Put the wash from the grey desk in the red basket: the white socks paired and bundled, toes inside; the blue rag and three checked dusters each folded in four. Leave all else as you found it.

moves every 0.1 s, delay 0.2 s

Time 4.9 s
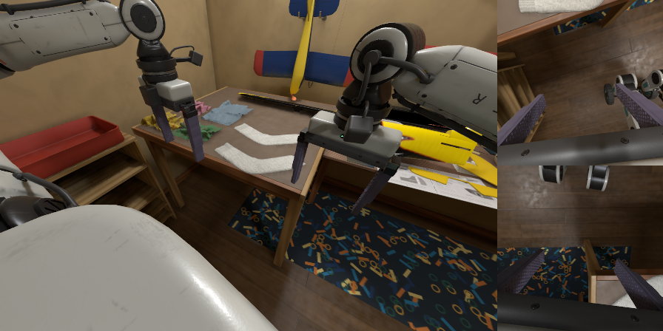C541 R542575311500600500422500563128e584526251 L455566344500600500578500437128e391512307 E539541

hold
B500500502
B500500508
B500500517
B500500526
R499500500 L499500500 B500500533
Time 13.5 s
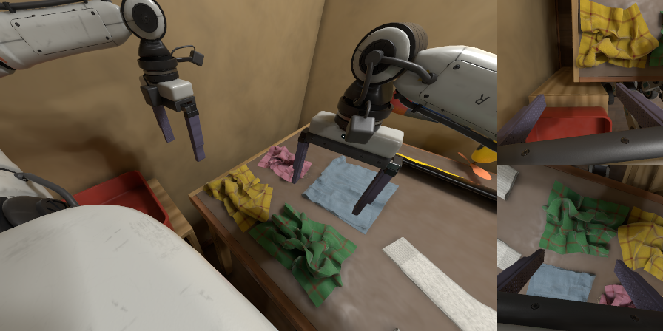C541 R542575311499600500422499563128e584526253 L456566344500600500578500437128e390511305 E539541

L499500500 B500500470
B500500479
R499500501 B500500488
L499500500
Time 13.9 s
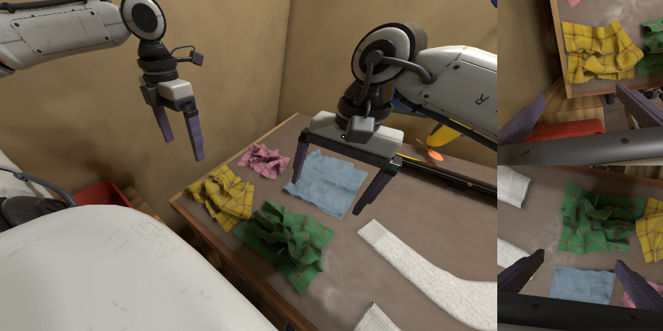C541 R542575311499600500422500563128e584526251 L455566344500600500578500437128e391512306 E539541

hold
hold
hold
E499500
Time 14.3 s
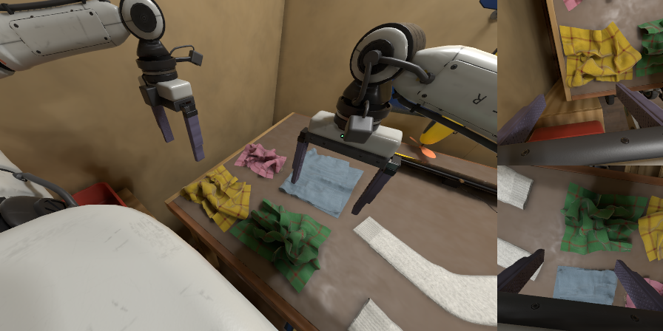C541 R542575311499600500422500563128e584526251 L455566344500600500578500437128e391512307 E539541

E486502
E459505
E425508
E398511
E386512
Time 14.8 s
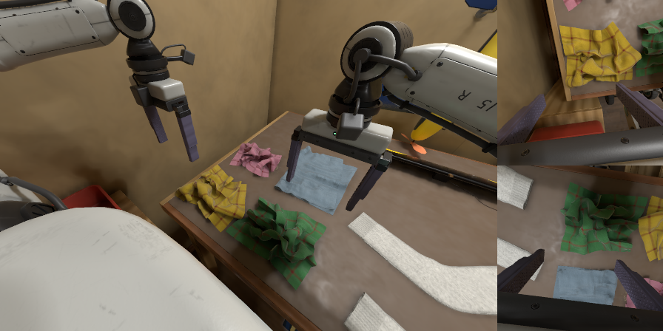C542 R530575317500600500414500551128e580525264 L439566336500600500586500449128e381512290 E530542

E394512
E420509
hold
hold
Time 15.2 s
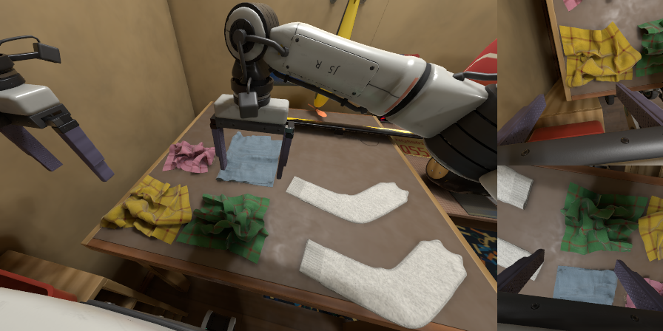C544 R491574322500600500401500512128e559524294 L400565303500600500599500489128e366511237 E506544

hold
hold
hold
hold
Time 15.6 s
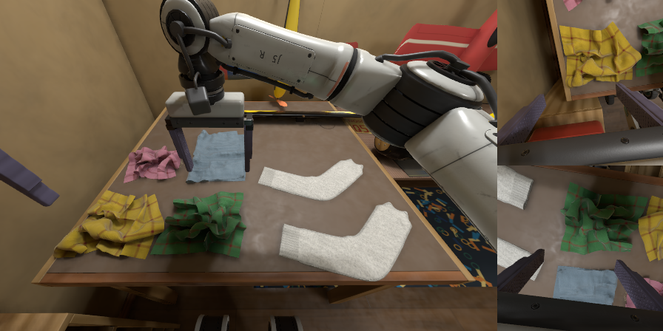C545 R481574320500600500400500501128e551524300 L393565292500600500600500499128e366510223 E500545

hold
R506500500500503500496e507496500
R513500500500507500491e517490499
R518500500500509500500
R520500500500510500486
R523501499500512500500
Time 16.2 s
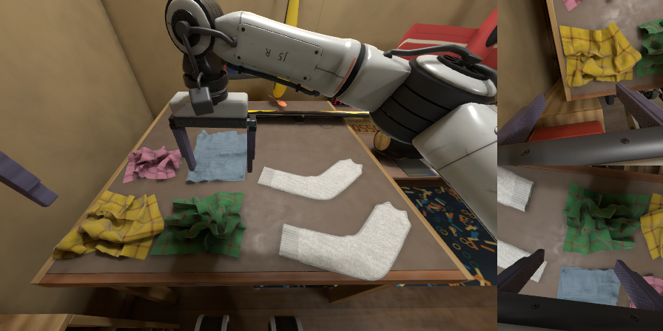C545 R486574320500600500400500510128e557521300 L393564292500600500600500499128e366510223 E500545

R525500499500513500496
R527500500500514500500
R529500500499515500496
R530500500499516500500
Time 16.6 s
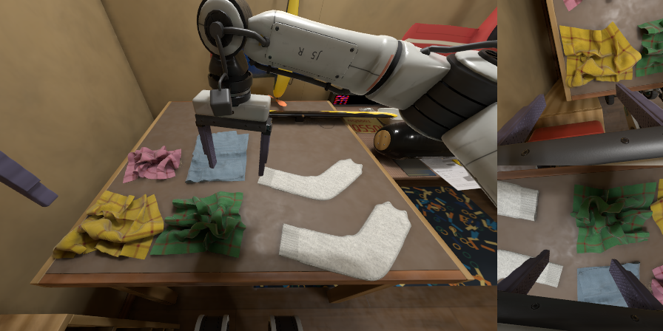C545 R497574320499600500404499529110e568522300 L393564292500600500600500499128e366510223 E500545

R531500500500516499495
R533500500500517499500
R534500500500517500495
R534500499500517500500
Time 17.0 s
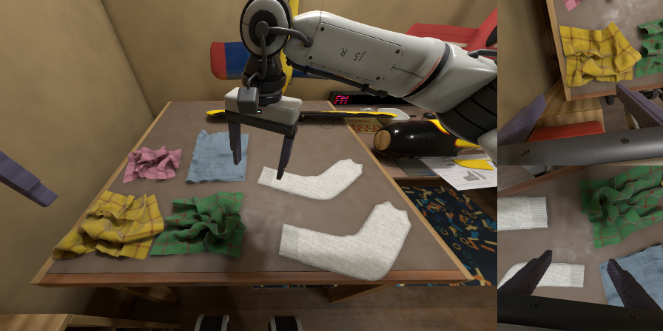C545 R509574320500600500413500549101e581522297 L393564292500600500600500499128e366510223 E500545

R534501499499518499496
R534500500499518499500
R534500500500518500495
R534500499500518500500
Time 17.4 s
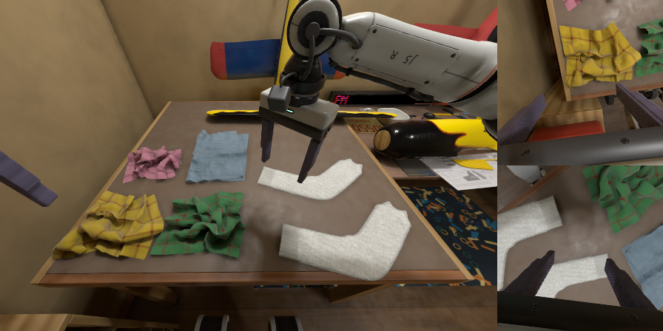C545 R526574320500600500432500574092e594523292 L393564292500600500600500499128e366510223 E500545

R533501499500518500496e525499484
R531501500500517499500
R530500500500516499496
R529500499500516500500
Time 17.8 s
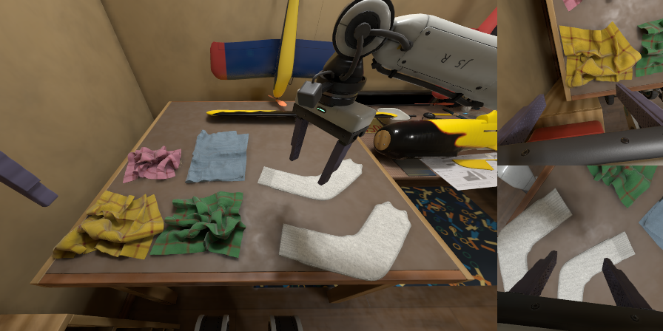C545 R541574319500600500455500589083e605524285 L393564292500600500600500499128e366510223 E500545

R529501499500516500497
R528503499500516500500
R528504499500516500497
R529505498500517500500
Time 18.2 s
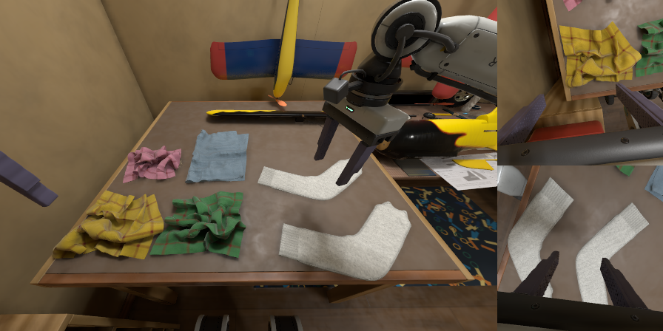C545 R554575319500600501479499598076e614525278 L393564292500600500600500499128e366510223 E500545

R530506498499517499497
R530508497499517499500
R530509497500518500500
R530509497500518500500
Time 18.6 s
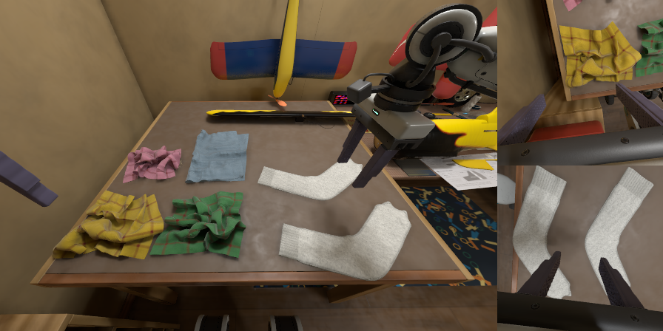C545 R565577318500600500502500600070e621528270 L393564292500600500600500499128e366510223 E500545

R530509497500518500495
R530511497500518500500e512503480
R529511496500518500497
R528510496500517499500
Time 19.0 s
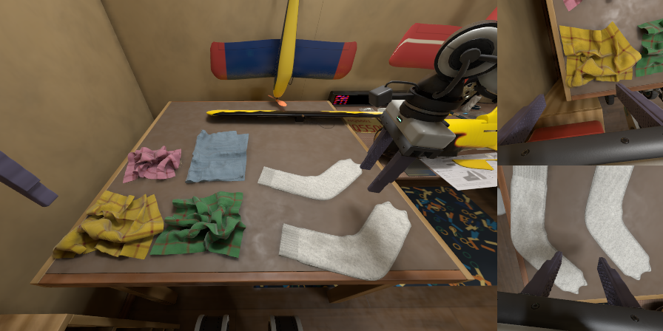C545 R579581317500600500529500596065e628530260 L393564292500600500600500499128e366510223 E500545

R527511496500516499497
R526511497500516500500
R525511497500515500497
R523510497500514500500
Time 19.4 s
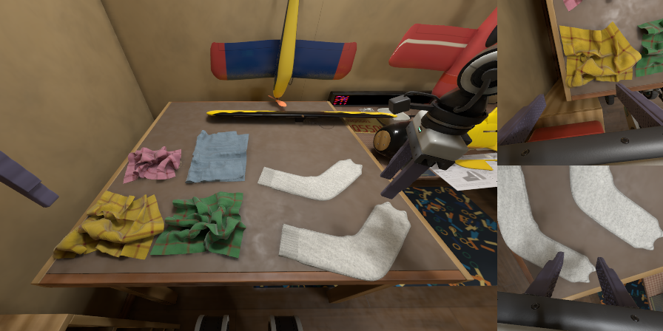C545 R593587315500600500556500583059e632533252 L393565292500600500600500499128e366511223 E500545

R522509497501514500497
R520508497501512499500
R518507497500511499497
R515506498500509500500
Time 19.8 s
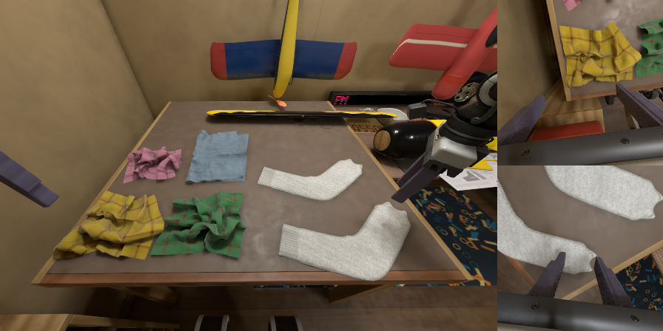C545 R602592313500600500572500569053e634535246 L393565292500600500600500499128e366511223 E500545

R512505499500507500500
R508502499500505500500
hold
R500500500
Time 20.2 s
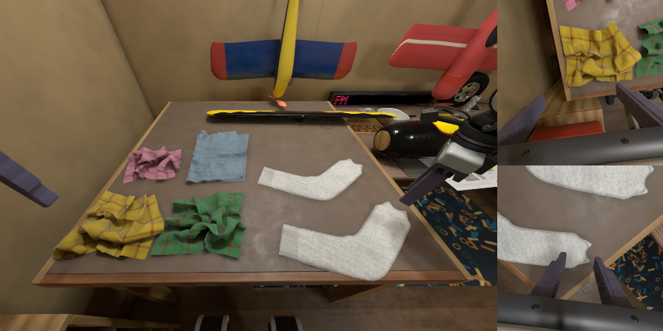C545 R608594312500600500580500561050e635535243 L393565292500600500600500499128e366511223 E500545

hold
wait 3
L500501501500499499500
L501504501500498498500
L503507502501498496500
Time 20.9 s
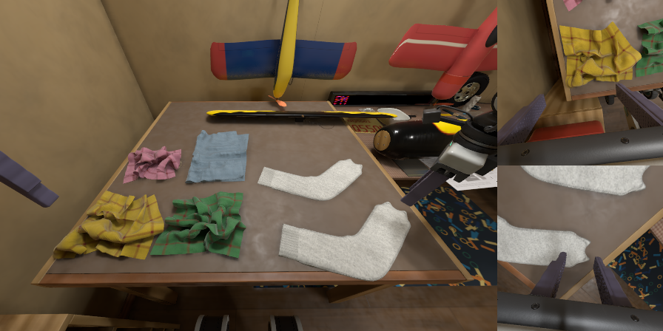C545 R608594312500600500580500561050e635535243 L393565292500600500600500500128e366511223 E500545

L505509504501497494500e495517501
L507511506501495493500e494521503
L509514507501495492500e494524505
L513516509501495490500e494528507
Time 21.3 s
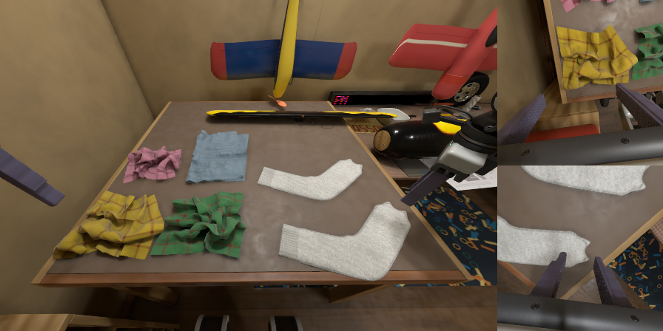C545 R608593312500600500580500561050e635535243 L395569293509600501599491505128e364517223 E500545

L517518511500495489500e495530511
L522519513499495488500e496532514
L528519515499495487500
L534518517499496487500e500538522
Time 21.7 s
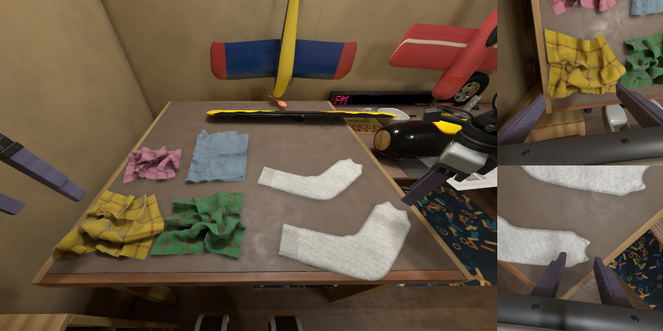C545 R608593313500600500580500561050e635535243 L402577298525597502596475513128e362531228 E500545

L540517518498498488500e504536527
L547514519498499488500e508533532
L552512519497501488500e512533536
L558509518496502489500e516528540
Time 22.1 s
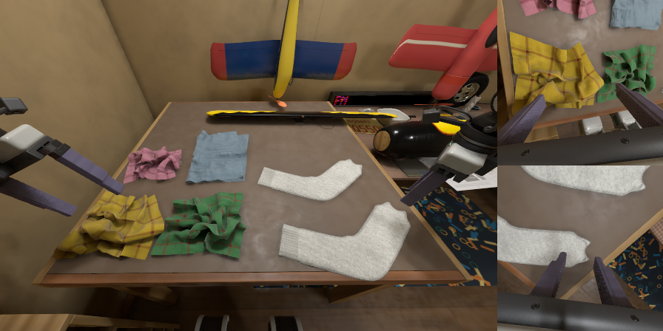C545 R608594312500600500580500561050e635535243 L417584305541591501590459518128e363548240 E500545

L564506516496504491500e520523543
L567502512497505493500e525520545
L569498508497507495500e529513547
L571496503497508497500e533505548
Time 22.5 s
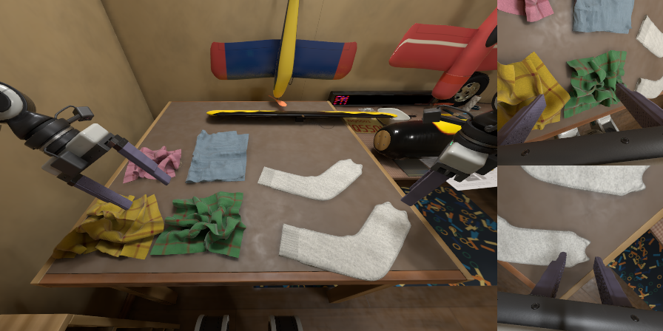C545 R608593312500600500580500561050e635535243 L444587312554584493583447517128e373559259 E500545

L570494499498508500500e537500547
L568494493499509502500e539493544
L564494489501509504500e542487541
L559495485502509506500e542484536
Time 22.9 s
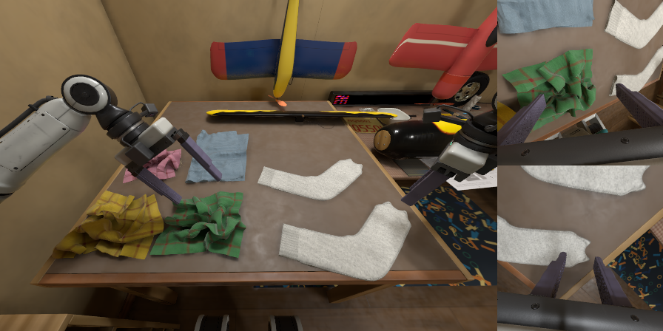C545 R608593312500600500580500561050e635535243 L475585313554582483584447509128e390558281 E500545

L554497482503508507500e545481532
L548500481504507508500e545478527
L542502481505507509500e543475522
L535504481506506509500e542473517
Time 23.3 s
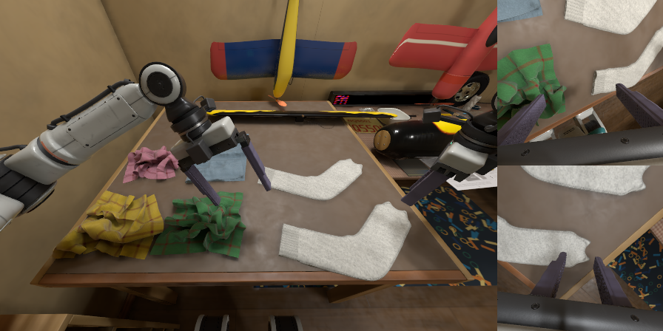C545 R608593312500600500580500561050e635535243 L504584304540589479590458494128e410550296 E500545

L529505482506505509500e538474512
L524507484507505509500e536476509
Re500498500 L519508487507504509500e534478504
L515508489507503508500e530479502
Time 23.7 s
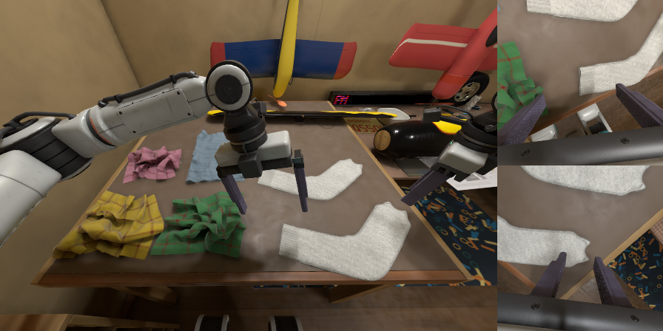C545 R608593312500600500580500561050e635535243 L517586296524596485595473482128e428538302 E500545

Re499497500 L511507491507502507500e525483501
L509506493506502506500e520487500
L507505495505502504500e517487499
L504505497503501503500e511493499
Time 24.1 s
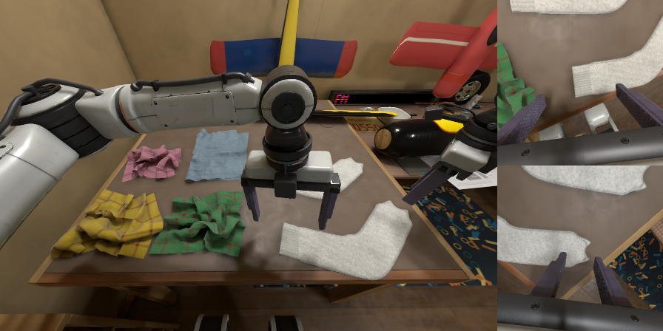C545 R608593313500600500580500561050e635534243 L523590292512599494596487476128e440530302 E500545

L502503499502500502500e508495499
L501501499501500501500
hold
hold
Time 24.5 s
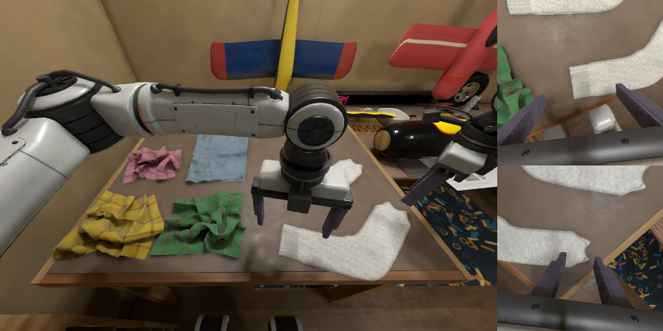C545 R608594312500600500580500561050e635535243 L524591291509600498596491475128e444528302 E500545

R499506500499499501500 L500508500500500500474
R499513499498499502497 L501516500500500500460
R500519498497499503500 L502522500500500500460
R500521498497499504500 L503525500500500500460
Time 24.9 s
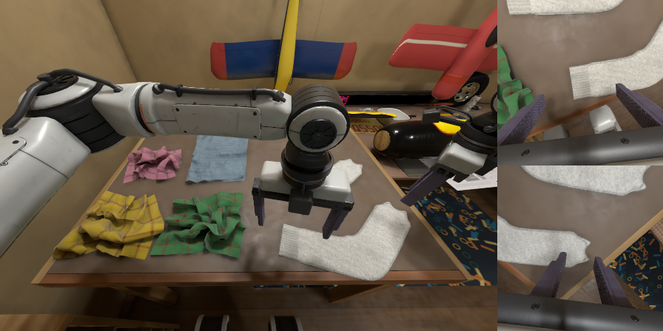C545 R608596312499600499579502561050e635535243 L524595291508600498596491475128e444529302 E500545

R499521498498499504500 L502526500500500500460
R500520498 L502524500500500500460
R500518499499500501500 L501520500500500500460
R500516500 L500516500500500500460
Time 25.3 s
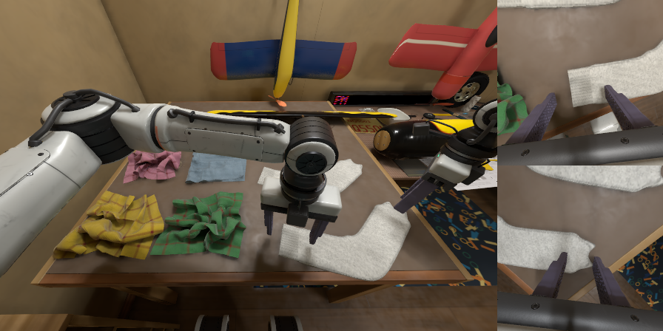C545 R607604311494600495578508562047e635537243 L525604291508600498596491475088e445536302 E500545

R500513500 L500513500500500500461
R500510500 L500510500
R500506500 L500506500
hold
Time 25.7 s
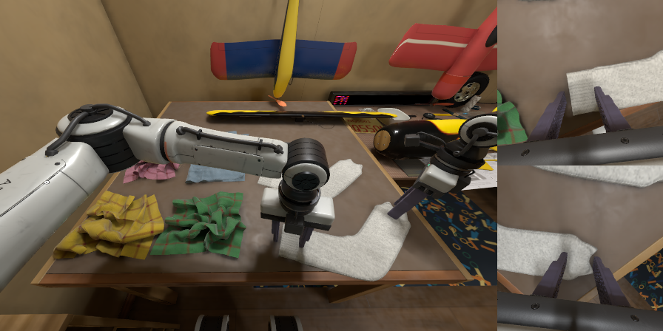C545 R607611311493600494578509562047e635538244 L525611291508600498596492475046e446539302 E500545

R500502500500500500497
hold
hold
hold
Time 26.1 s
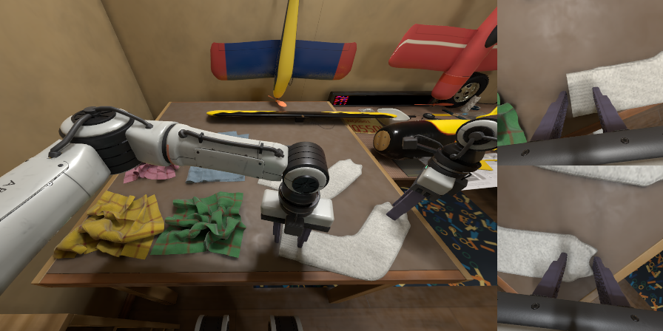C545 R608612312494600495578508562044e635538244 L525612291508600498597492475046e446539302 E500545

hold
R498502499500500500490 L502503500500500499489
R497502497500500500490 L504503499500500499477
R495501496499500501490 L506503499
R495501496499500501490 L509502498499500498477
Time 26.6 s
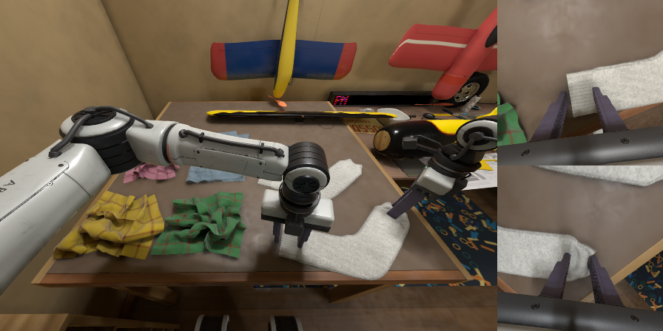C545 R607612311494600496578507562034e635538243 L525612291507600498597493475045e447539302 E500545

R495502496499500501490 L509502497
R495502496 L505502498500500499494
R496501496499500501490 L503502499500500500494
R497501497500500500490 L502502499
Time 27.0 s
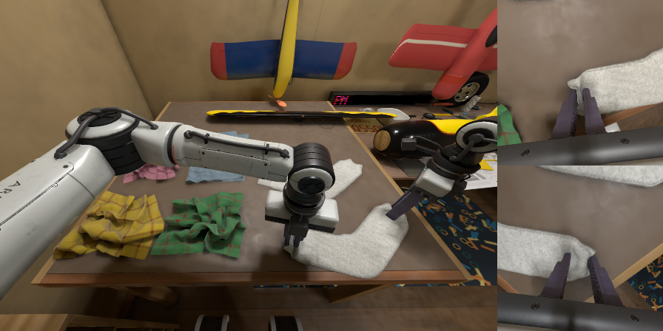C545 R605612310494600495578508562025e635538243 L528612291509600498596491475004e448539302 E500545

R500501499500500500492
R500501500500500500493
hold
R501501501500500500495
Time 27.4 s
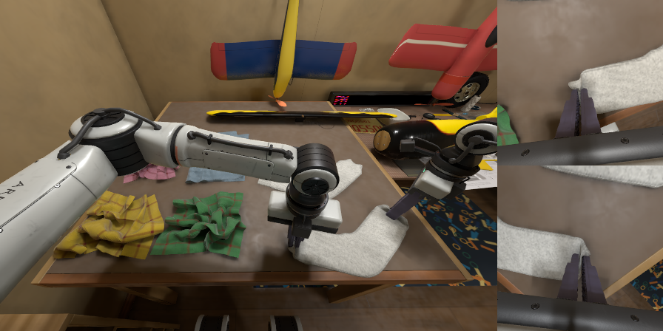C545 R604612309493600495578508562005e635538243 L529612291508600498597491475004e449539302 E500545

hold
hold
hold
R501491497 L500492497e500492501
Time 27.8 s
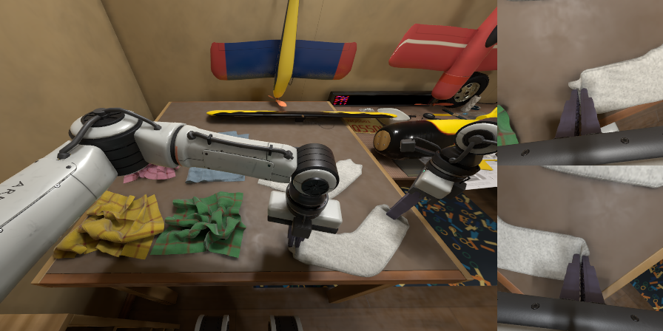C545 R604612309493600495578509562003e635538243 L529612291508600498596491475004e449539302 E500545

R501479494 L500480494
R500469493 L501469492
R500465493 L500466492
R500468495 L500468495
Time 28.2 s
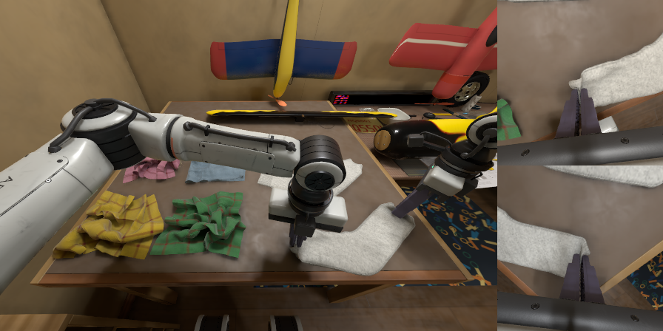C545 R605601306493600495578508562003e636537240 L529602288509600498596491475004e449534302 E500545

R500473499 L499473500500501500500
R499476507 L498477508500501499500
R497478514499501501500 L497478517499501499500
R496480521499502501500 L496479525499501499500
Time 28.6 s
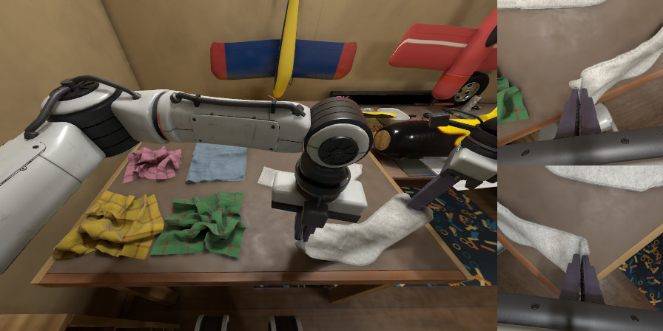C545 R604589308493600495578509562003e635535241 L528590289509600498596490474004e448528301 E500545

R496482525499502501500 L496481530499502498500
R496482528499502501500 L495482534499503497500
R496483530499503501500e487489529 L494483535500503497500e490494500
R496485529499503501500 L494485534500502497500e492492499
